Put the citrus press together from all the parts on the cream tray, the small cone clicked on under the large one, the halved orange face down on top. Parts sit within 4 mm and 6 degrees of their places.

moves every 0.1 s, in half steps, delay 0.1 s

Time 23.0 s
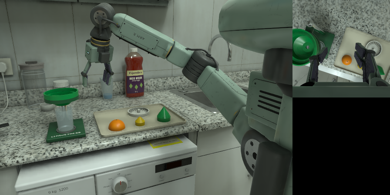C516 R456540443478593529580500561069e550525421

R575552553500518500460
R575560553502518499468e579516514
R574562552499518498500e577518509
R574560550499518498500
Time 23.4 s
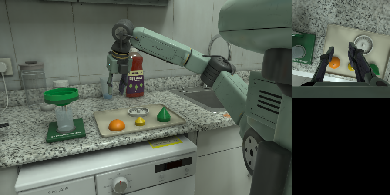C516 R473553454482593531587500549032e567530425

R572560551499518498500
R568558548499518498500
R564552543500516500500
R546538532500510500500
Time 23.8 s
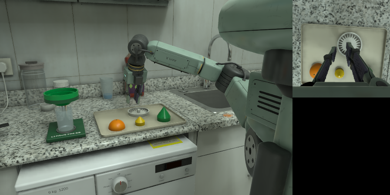C516 R488565465487593533593500537028e579537426

R526522519500506500500
R512510508
hold
hold
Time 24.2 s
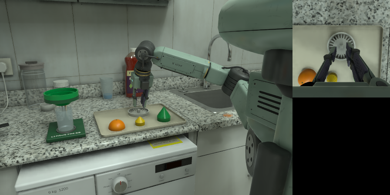C516 R491568467488593534594500535028e583539426

hold
R497506503
R496516506
R495526509
R496530511
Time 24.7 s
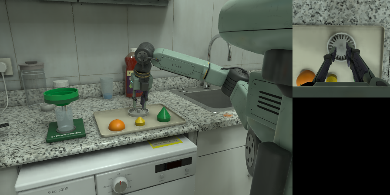C516 R491571468488593533594500535028e582540426

R498528510
R499518507500498500500
R499510503
hold
